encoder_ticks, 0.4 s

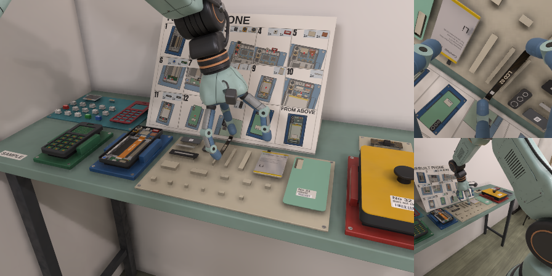R joints 6 30 84 -20 54 -88, 545 -135 56, 3 -30 -95, -7 95 -30, 105, tips 0 -59 147, 53 30 146, -53 30 147. Torso joints 211. Camera -39 -345 397, 79 38 -48, 42 -91 -2
2118,2394,3006,1815,2657,1041,105,0,-59,147,53,30,146,-53,30,147,211

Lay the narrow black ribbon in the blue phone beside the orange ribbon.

2016,2333,3095,1790,2666,1160,102,0,-59,147,51,29,146,-51,30,147,211
